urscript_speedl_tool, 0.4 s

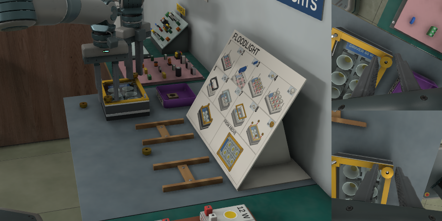R -185 579 1347, 0 100 0, -97 0 -26, 36. L -117 579 1543, 0 100 0, 65 0 76, 36. Base. Camera 657, -1 42 91, 100 2 0

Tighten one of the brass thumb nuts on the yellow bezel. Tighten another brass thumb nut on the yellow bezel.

speedl(in_tool([0.000, 0.001, -0.002, -0.01, 0.00, -1.48]), a=5) # right
rq_move(184) # right
speedl(in_tool([-0.001, -0.001, -0.001, 0.00, -0.01, -1.48]), a=5) # left
rq_move(184) # left
set_base([0.000, 0.000, 0.000])
